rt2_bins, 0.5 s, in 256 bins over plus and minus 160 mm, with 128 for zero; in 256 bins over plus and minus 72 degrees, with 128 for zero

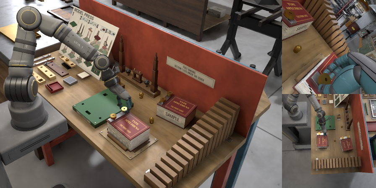R 374 -237 985, -1 -3 -100, 11 -99 3, 19, tips 12 24 104, 18 56 105, 4 56 105. Base. Camera -235 -948 1765, 56 57 -60, 72 -69 3

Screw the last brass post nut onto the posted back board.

0 129 127 128 128 127 49 243 129 129 128 128 127 128 128 128 128 128 128 128
